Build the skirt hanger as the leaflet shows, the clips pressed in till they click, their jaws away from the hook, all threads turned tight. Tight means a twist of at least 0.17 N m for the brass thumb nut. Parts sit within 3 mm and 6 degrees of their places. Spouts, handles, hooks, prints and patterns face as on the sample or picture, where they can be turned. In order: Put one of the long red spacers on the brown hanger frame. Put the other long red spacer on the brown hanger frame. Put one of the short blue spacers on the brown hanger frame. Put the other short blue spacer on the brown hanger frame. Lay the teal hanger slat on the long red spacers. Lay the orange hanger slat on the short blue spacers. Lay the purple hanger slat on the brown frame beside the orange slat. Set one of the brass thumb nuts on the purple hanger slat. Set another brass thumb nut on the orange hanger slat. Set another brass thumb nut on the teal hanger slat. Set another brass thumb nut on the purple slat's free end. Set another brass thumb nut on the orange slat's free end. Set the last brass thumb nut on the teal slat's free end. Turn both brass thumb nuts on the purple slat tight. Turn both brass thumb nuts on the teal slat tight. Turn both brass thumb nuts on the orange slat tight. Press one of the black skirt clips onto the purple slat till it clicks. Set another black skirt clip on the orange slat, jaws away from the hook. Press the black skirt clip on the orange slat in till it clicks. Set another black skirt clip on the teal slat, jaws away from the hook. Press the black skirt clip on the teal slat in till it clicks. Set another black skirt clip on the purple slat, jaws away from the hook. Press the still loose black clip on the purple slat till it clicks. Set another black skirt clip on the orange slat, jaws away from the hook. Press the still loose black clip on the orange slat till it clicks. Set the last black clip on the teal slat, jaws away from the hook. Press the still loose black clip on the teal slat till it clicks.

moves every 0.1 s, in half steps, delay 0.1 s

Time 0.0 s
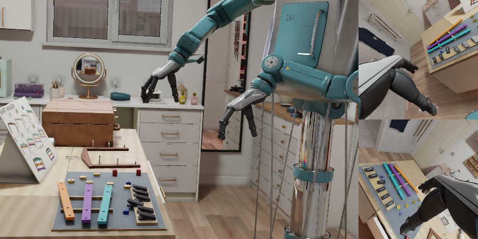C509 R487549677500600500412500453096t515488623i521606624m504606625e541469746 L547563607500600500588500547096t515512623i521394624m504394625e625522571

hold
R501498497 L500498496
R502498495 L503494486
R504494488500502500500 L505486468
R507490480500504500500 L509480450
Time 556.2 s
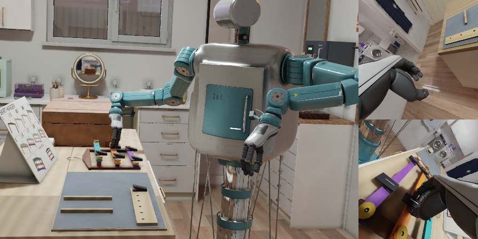C509 R431618808483598492518495402024t514527624i524566625m506567625e497558817 L559588603500600500559500581034t515478624i523428625m507428625e645524619

R501472497501500497500
R501480491504500492500i500503500m500503500
R502492482505500485500
R502500476508500482500i500501500
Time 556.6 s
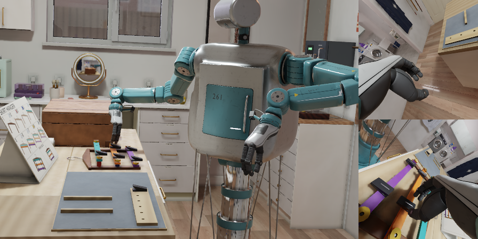C509 R431613807485599493518496402033t515523624i524571625m506571625e497556819 L559588603500600500559500581034t515478624i523428625m507428625e645524619

R501502474507500480500
R500502478507500485500
R501502487505500490500
hold
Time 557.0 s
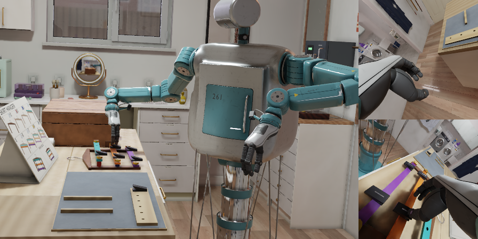C509 R432614803498600499517499402034t515523624i524572625m506572625e493555819 L559588603500600500559500581034t515478624i523428625m507428625e645524619

R501500497
hold
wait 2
R500506500
R500512500
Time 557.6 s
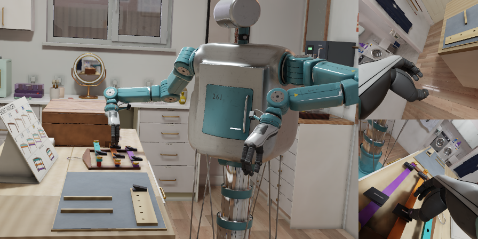C509 R432614802500600500517500402034t515523624i524572625m506572625e493555818 L559588603500600500559500581034t515478624i523428625m507428625e645524619

R500514500
R500512500
R501516502t500499501
R500520504
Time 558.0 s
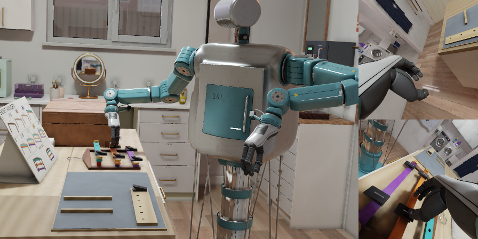C509 R432615802499600500517500402034t515522624i524572625m506572625e493555818 L559588603500600500559500581034t515478624i523428625m507428625e645524619

R500528504
R498532505t500498501
R498540505
R498544505t499496501
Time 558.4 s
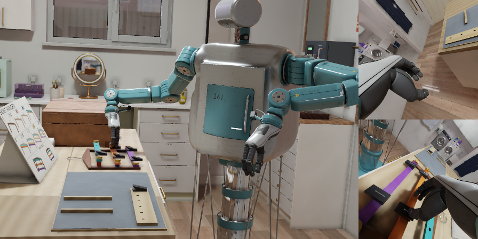C509 R432616802498600501517501401032t516524623i524572625m506572625e492556818 L560588603499600500559500581034t515478624i523428625m507428625e645524619

R494504502500500500500t498494502i500501500m500501500
R494504502t498492503
Rt498492502i500501500
hold
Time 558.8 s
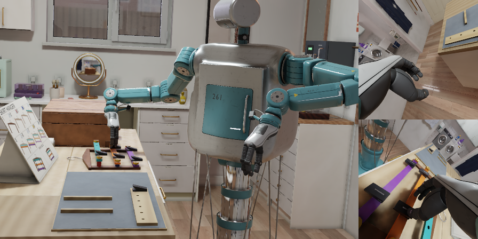C509 R431616803498600503517503402034t517523625i524572625m506573625e493555818 L559588603500600500559500581034t515478624i523428625m507428625e645524619

Rt497493501
hold
R499508503t497494500
R499506503
R499504503
R500502500t496494500
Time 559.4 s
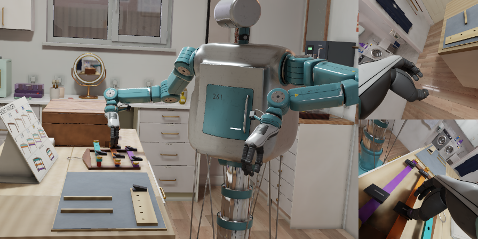C509 R432615802498600502517502401036t516521624i524573625m506573625e493555818 L559588603500600500559500581034t515478624i523428625m507428625e645524619

R500500500
R503506501499500498500
R504518500496498495500
R506520500496498495500
R504512499t501500500
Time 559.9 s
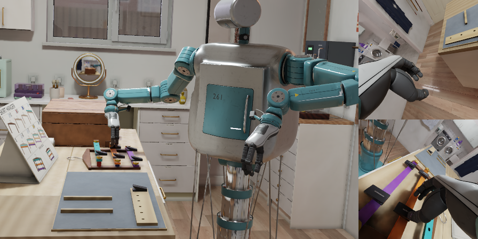C509 R432615802499600501518501402042t512516624i524573625m506573625e493556818 L559588603500600500559500581034t515478624i523428625m507428625e645524619

R502502499t503502501
R500492500t504503501
R502488499t504504501
R502488499t502504500
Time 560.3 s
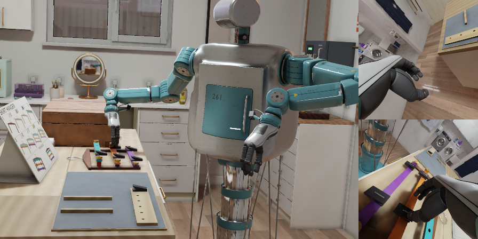C509 R432615802500600500518500402040t514517625i524573625m506573625e493555818 L559588603500600500559500581034t515478624i523428625m507428625e645524619

hold
hold
hold
hold
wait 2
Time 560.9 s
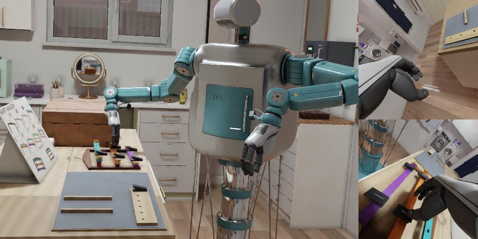C509 R433614802500600500518500402037t515520625i524573625m506573625e493555818 L559588603500600500559500581034t515478624i523428625m507428625e645524619

hold
R500502500t500501499i500499500m500499500
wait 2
R500498500
R500490500
R502480499
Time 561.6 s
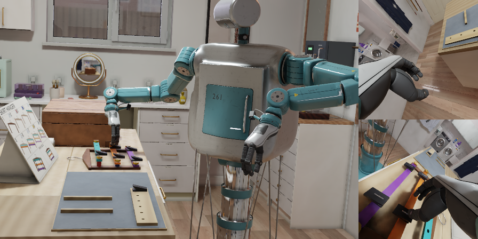C509 R433613802500600500518500402035t515521624i524572625m506572625e493555818 L559588603500600500559500581034t515478624i523428625m507428625e645524619

R502464495
R504454488
R508456471
R514468452498500501500
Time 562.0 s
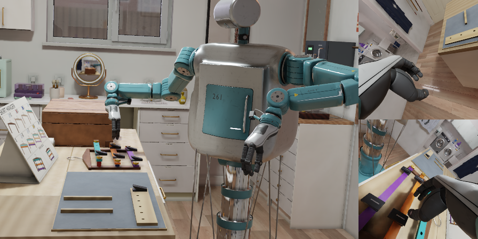C509 R433606800500600500518500402035t515521624i524572625m506572625e494553820 L559588603500600500559500581034t515478624i523428625m507428625e645524619

R520484428499500503500
R524496410500500504500
R529502400
R529502395497500503500e516518492
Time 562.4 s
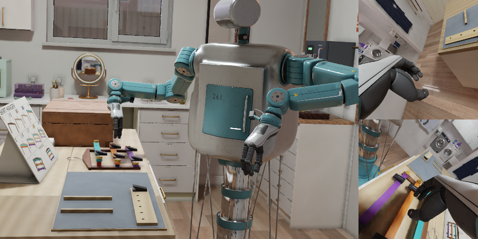C509 R438603784498600500518500402035t515521624i524572625m506572625e499555820 L559588603500600500559500581034t515478624i523428625m507428625e645524619

R529502391497500503500
R529502391498500505500
R530500393498500505500
R530500393497500503500
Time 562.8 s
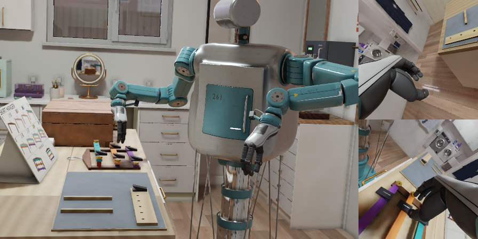C509 R444603762495600499518500402035t515521624i524572625m506572625e501559817 L559588603500600500559500581034t515478624i523428625m507428625e645524619

R530502393497500503500
R530502393498500505500
R530502393
R530502393497500503500
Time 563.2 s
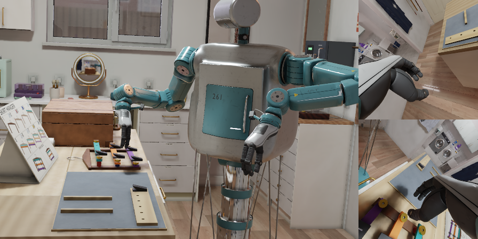C509 R450604739492600499518500402035t515521624i524572625m506572625e497564813 L559588603500600500559500581034t515478624i523428625m507428625e645524619

R530502393498500505500
R530502393e455536442
R530502393499500503500e455542431
R528500391497498503500e458542422
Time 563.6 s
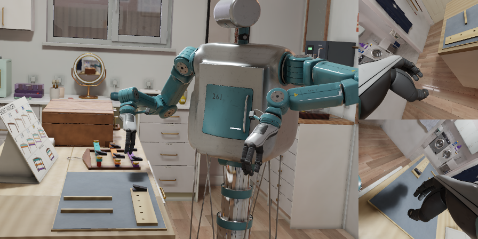C509 R456604717489599498518500402035t515521624i524572625m506572625e488570804 L559588603500600500559500581034t515478624i523428625m507428625e645524619

R528502391498498505500e463542413
R530502393498500505500e473542405
R532502392e484540399
R532502392499500503500e490536395
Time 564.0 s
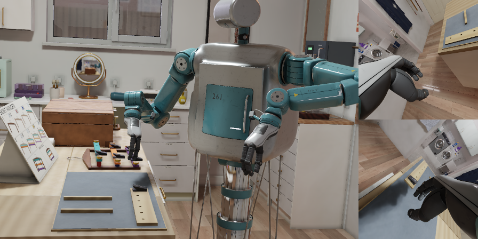C509 R461604697486599497518500402035t515521624i524572625m506572625e480579786 L559588603500600500559500581034t515478624i523428625m507428625e645524619

R530502393500500504500e499530394
R530502397498500505500e504524398
R528500408e507516412
R523504425499498503500e509508428
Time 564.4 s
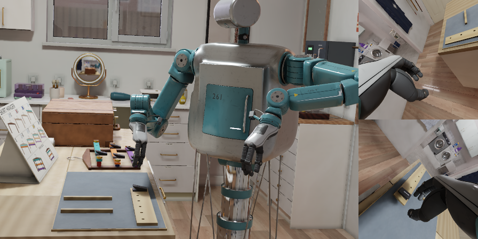C509 R468605672483598497518500402035t515521624i524572625m506572625e479586763 L559588603500600500559500581034t515478624i523428625m507428625e645524619

R514516448
R509528467498500501500
R503530486
R502524495498500501500
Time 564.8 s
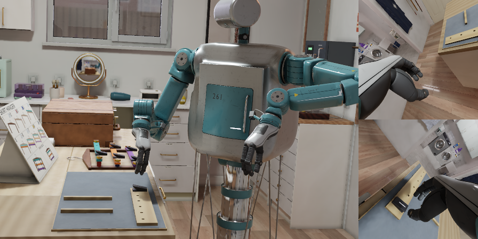C509 R471609662482598497518500402035t515521624i524572625m506572625e481587753 L559588603500600500559500581034t515478624i523428625m507428625e645524619

R500514500
hold
hold
hold
R498508501
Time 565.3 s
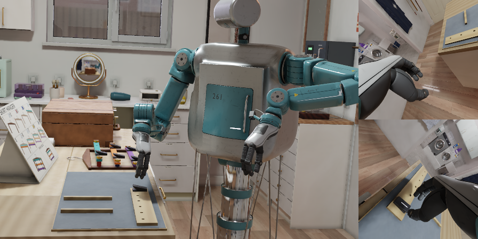C509 R471611662482598496518499402035t515521624i524572625m506572625e482587753 L559588603500600500559500581034t515478624i523428625m507428625e645524619

R497518499500502500500
R497530499500504500500
R497536499500506500500
R497536499
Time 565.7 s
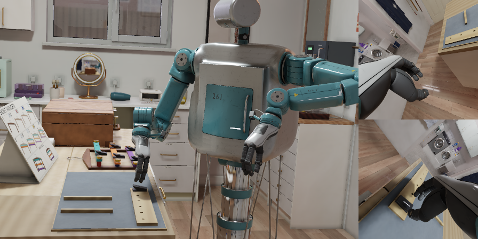C509 R471616662482598496516499401035t515521624i524572625m506572625e483588754 L559588603500600500559500581034t515478624i523428625m507428625e645524619

R500532500
R500524500
R500518500
R500510500
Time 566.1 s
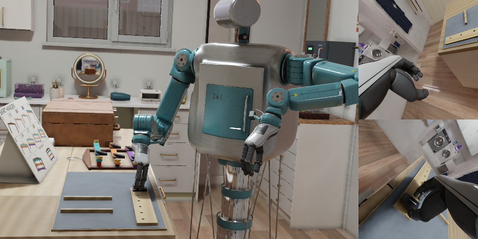C509 R471622662482598497515499401035t515521624i524572625m506572625e485588755 L559588603500600500559500581034t515478624i523428625m507428625e645524619

hold
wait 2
Rt500504500i500495500m500495500
Rt500510500i500490500m500490500
Rt500502500i500499500m500499500
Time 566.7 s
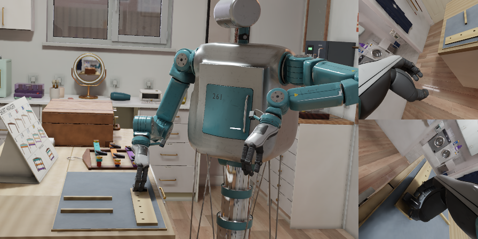C509 R471622662482598497515499401035t515521624i524572625m506572625e485589756 L559588603500600500559500581034t515478624i523428625m507428625e645524619

Rt500507499i499498499m500498499
Rt500498500i500497500m500497500
Rt500503500i500497500m500497500
Rt501507498i500495499m500496499
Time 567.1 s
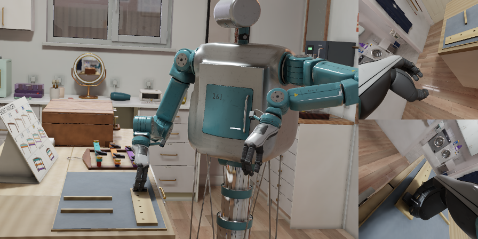C509 R471622662482598497515499401023t515528624i523566625m506566625e485589756 L559588603500600500559500581034t515478624i523428625m507428625e645524619

Rt501514496i499495498m500496498
R500498500t501513497
R500494500i499494499m500495498
R500484500m500494498
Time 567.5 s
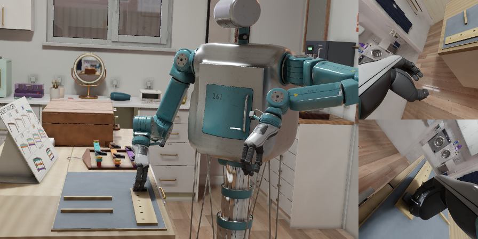C509 R471622662482598497515499401019t515530623i524564625m506565625e485589756 L559588603500600500559500581034t515478624i523428625m507428625e645524619

R500474500
R499466498i499493498
R499464498
R500470500
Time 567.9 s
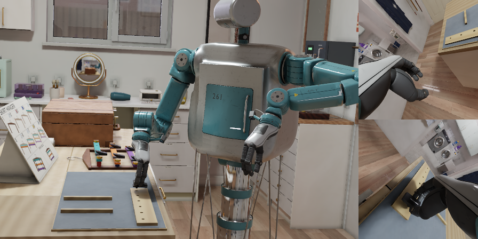C509 R471619662482598497515499401019t515530624i524564625m507564624e484588755 L559588603500600500559500581034t515478624i523428625m507428625e645524619

R501480502
R500488500
hold
hold
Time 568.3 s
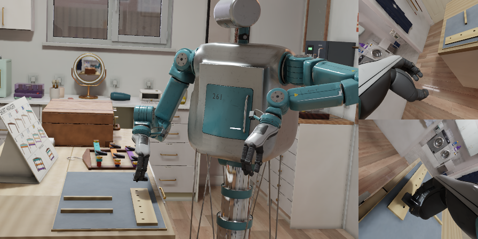C509 R471613662482598497515499401019t515529624i524564625m507564624e482588754 L559588603500600500559500581034t515478624i523428625m507428625e645524619

R500500500
hold
R500498500
R500490500
R499480503
R495470510
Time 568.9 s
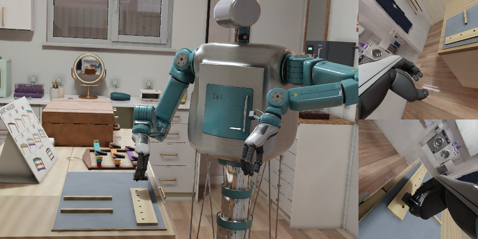C509 R471612661482598497515499401019t515529624i524564625m507564624e482588753 L559588603500600500559500581034t515478624i523428625m507428625e645524619

R493464520
R484470538
R477484558e491496550
R468494580e493492577
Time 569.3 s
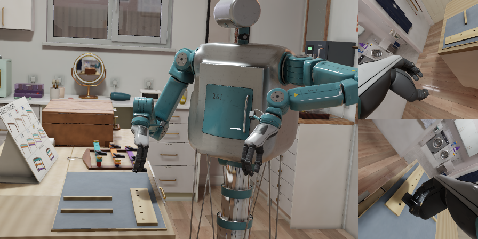C509 R469605666481598496515499401019t515529624i524564625m507564624e479586756 L559588603500600500559500581034t515478624i523428625m507428625e645524619

R462498598e492482597
R458498603500498500500e492472610
R458500605e498464610
R458500605500500500500e506458607
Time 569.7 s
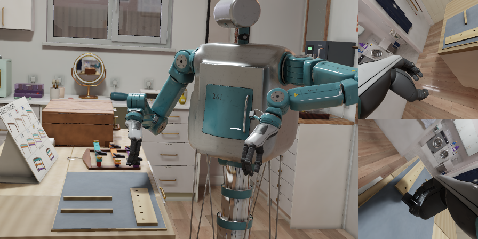C509 R461604684482598496516499401019t515529624i524564625m507564624e478583774 L559588603500600500559500581034t515478624i523428625m507428625e645524619

R457498606e515454601
R457498606500500500500e523454594
R457500606e530454585
R457500606e536456572
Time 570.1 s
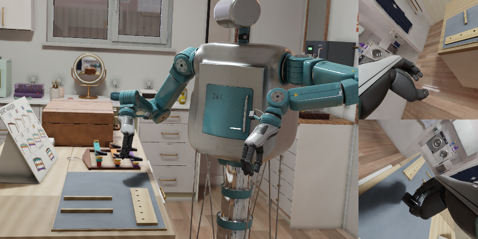C509 R452604707482598495516498401019t515529624i524564625m507564624e481574796 L559588603500600500559500581034t515478624i523428625m507428625e645524619

R457498606500500500500e540460560
R457500606e540466549
R458500605e536472540
R458500605
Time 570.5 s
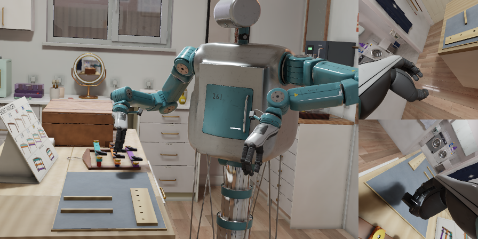C509 R445604726482598494516497401019t515529624i524564625m507564624e489565809 L559588603500600500559500581034t515478624i523428625m507428625e645524619

R457500606500498500500
R457500606
R457500606
R458498605
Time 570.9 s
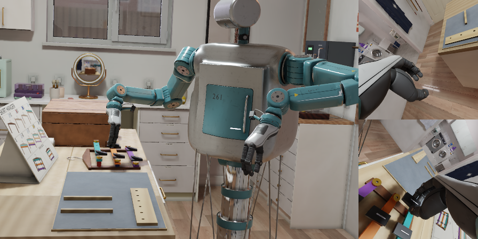C509 R436604748482598493517497402019t515529624i524564625m507564624e495561815 L559588603500600500559500581034t515478624i523428625m507428625e645524619

R458498605
R458500605
R456500604
R456500604
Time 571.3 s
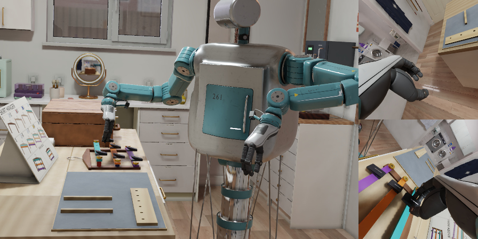C509 R426603773482598493517496402019t515529624i524564625m507564624e494557817 L559588603500600500559500581034t515478624i523428625m507428625e645524619

R458498603500498500500t502512497
R461498596
R465500584
R475506563
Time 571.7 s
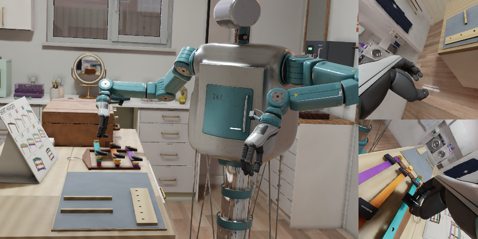C509 R417603794482598492518495402019t516529624i524564625m507564624e487553818 L559588603500600500559500581034t515478624i523428625m507428625e645524619

R482510543
R489516523
R495518510
R499514503
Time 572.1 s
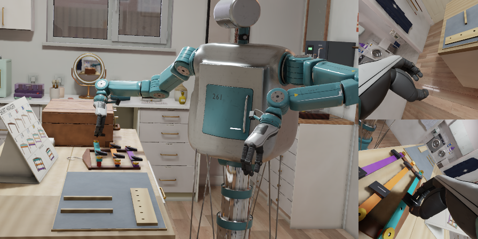C509 R413605804482598492518496402019t516529624i524564625m507564624e481551816 L559588603500600500559500581034t515478624i523428625m507428625e645524619

hold
hold
hold
R500506500
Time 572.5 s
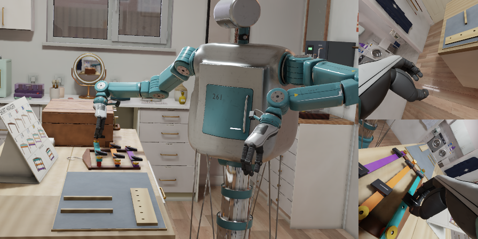C509 R413607804482598493518496402019t516529624i524564625m507564624e480551816 L559588603500600500559500581034t515478624i523428625m507428625e645524619

R500514500
R500522500500498500500
R500528500
R498526501500498500500
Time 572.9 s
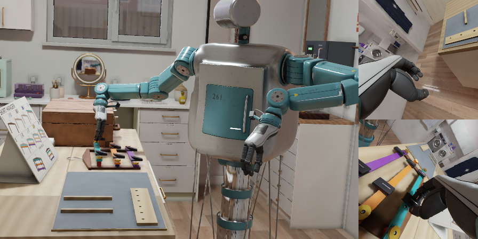C509 R413609804482598493519496402019t516529624i524564625m507564624e480552815 L559588603500600500559500581034t515478624i523428625m507428625e645524619

R498518501
R500512500
R500512500
R500510500
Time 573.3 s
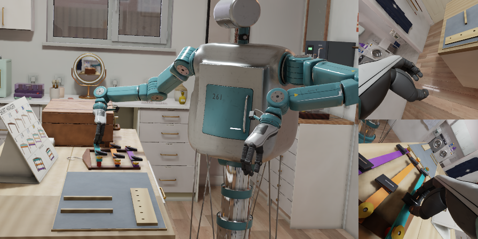C509 R413614804483598493519496402019t516529624i524564625m507564624e479553814 L559588603500600500559500581034t515478624i523428625m507428625e645524619

R500508500
hold
hold
hold
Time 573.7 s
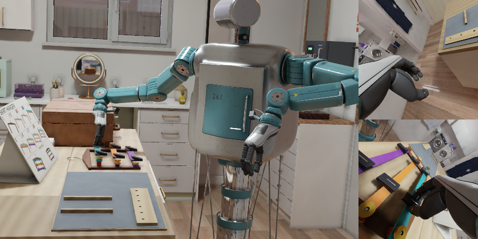C509 R413615805482598493519496402019t516529624i524564625m507564624e478554813 L559588603500600500559500581034t515478624i523428625m507428625e645524619

R500502500t500506498i500497499m500498499
Rt500501500i500499500m500499500
R500502500t500499500i500501500m500501500
R500500500t500498500i500502500m500502500
R500494500t500498500i500503500m500502500
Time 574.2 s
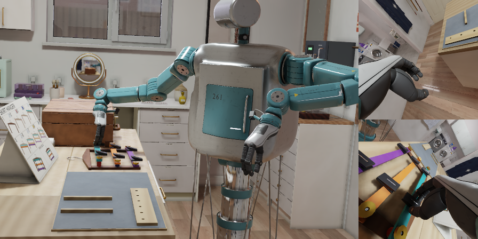C509 R413615805482598493519496402022t516528624i524565625m507565625e478554813 L559588603500600500559500581034t515478624i523428625m507428625e645524619

R500484500t500497500i500503500m500503500
R501476497t500496500i500505500m500505500
R500474496501500497500t500496500
R500484489505498490500i500503500m500503500e491482504
